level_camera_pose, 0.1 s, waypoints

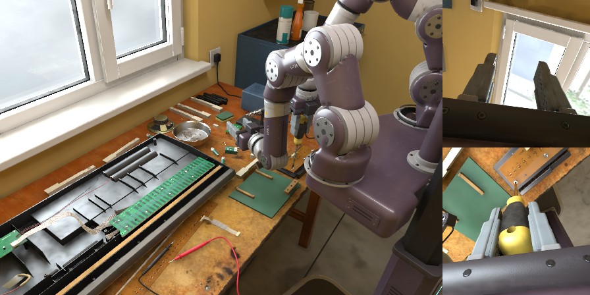R 278 611 995, 0 100 0, 94 0 35, 33. L 77 620 1031, -44 6 90, -90 0 -44, 50. Base. Camera 1553, 2 57 82, 100 -4 0
R569653499500600500594500535033 L519655508456506590410500456050 B500500500

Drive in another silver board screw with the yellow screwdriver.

R569654499500600500600500497000 L519655508458505590409500458050
